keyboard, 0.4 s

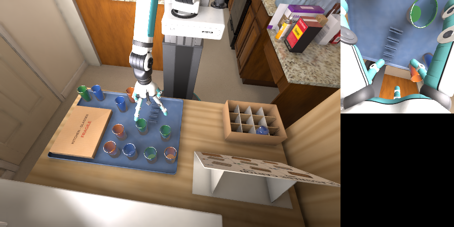R -99 619 485, 1 100 0, -75 1 66, 158, tips 0 -118 127, 111 -36 129, 26 35 147, -69 95 129, -41 -13 147. Base. Camera 1552, 1 83 56, 100 -2 0

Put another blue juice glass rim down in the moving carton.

> a102 r1 w24 e2
